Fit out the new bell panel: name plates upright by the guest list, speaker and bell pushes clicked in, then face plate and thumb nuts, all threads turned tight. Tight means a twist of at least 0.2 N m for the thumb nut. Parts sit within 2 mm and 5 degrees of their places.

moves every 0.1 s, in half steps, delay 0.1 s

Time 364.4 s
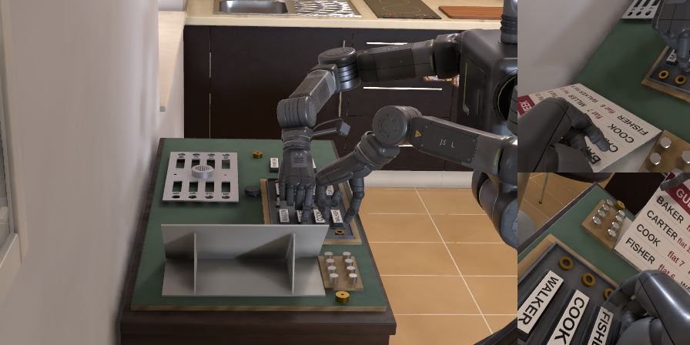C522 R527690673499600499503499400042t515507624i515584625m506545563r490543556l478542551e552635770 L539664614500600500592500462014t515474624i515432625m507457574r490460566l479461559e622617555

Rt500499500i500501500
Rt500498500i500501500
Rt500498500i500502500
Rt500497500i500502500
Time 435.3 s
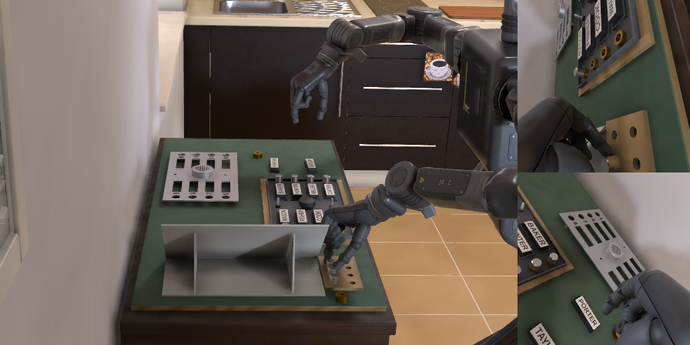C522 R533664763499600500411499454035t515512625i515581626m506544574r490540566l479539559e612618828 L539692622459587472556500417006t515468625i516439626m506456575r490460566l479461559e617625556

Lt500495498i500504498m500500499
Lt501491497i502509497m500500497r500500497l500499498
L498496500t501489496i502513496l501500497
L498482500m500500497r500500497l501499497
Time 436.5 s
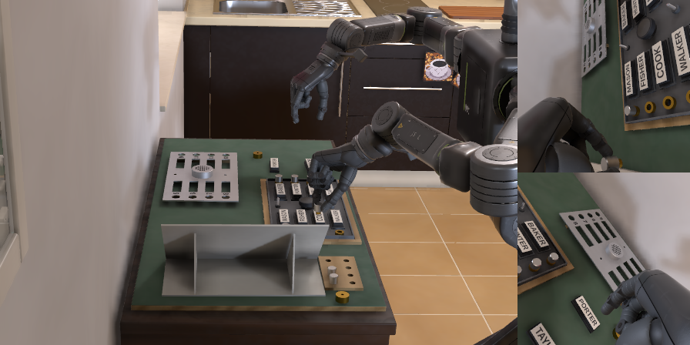C522 R533664763499600500411499454035t515512625i515581626m506544574r490540566l479539559e612618828 L532670644460587470561500420004t515467624i516441626m506456566r490459558l479459553e597624563

L473578583500494500500
L487578545m500499497r499499499l500499499
L495562518500498502500e485534521
L500536502
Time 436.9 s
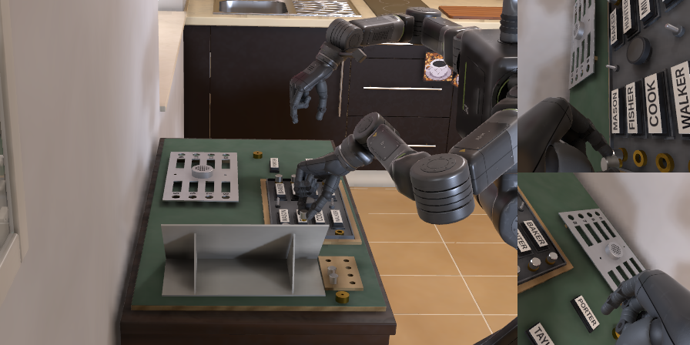C522 R533664764500600500411499454035t515512625i515581626m506544574r490540566l479539559e612618828 L527683658462587468564499423004t515467624i516441626m506455563r490459556l478458551e578634578

L502520498r500498499
L502508498
hold
hold
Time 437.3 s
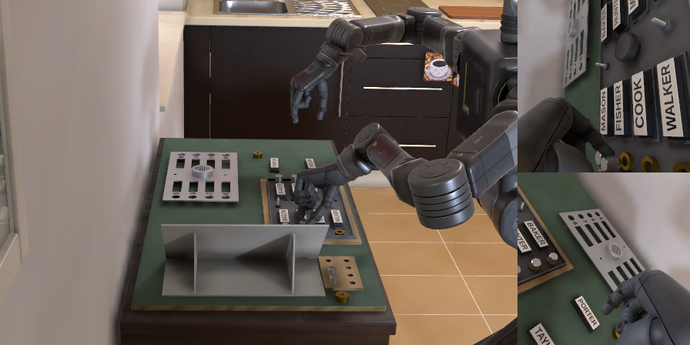C522 R533664764499600500411499454035t515512625i515581626m506544574r490540566l479539559e612618828 L527687658461586467564500423004t515467624i516441626m506455562r490457556l478458551e578637578

hold
hold
hold
L502498498
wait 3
L502500500500500502500
L504502502498500506500
L506504504498500508500
L504506502
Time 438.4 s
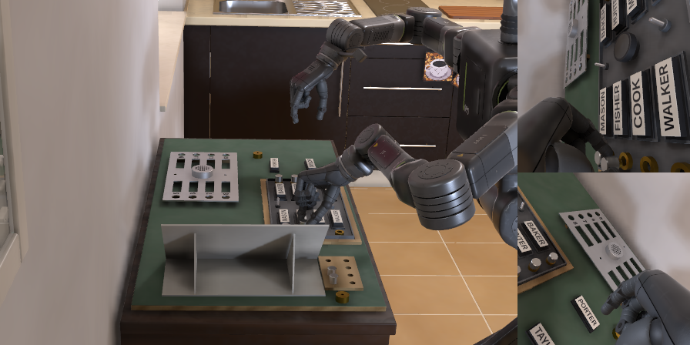C522 R533664764499600500411499454035t515512625i515581626m506544574r490540566l479539559e612618828 L528687659460586467564500423004t515467624i516441626m506455562r490457556l478458551e578638579

L502508500
L500508498t502488497
L500506498
L502504498
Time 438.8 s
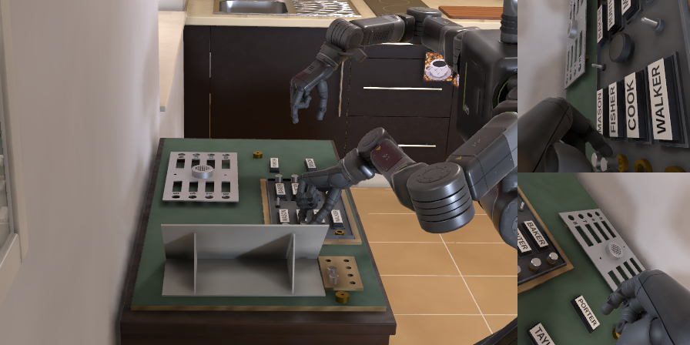C522 R533664764499600500411499454035t515512625i515581626m506544574r490540566l479539559e612618828 L528689659458584467564501423004t515467624i516441626m506455562r490457556l478458551e578639579

hold
hold
hold
Lt501494498i501506498
Lt500501500i500501500
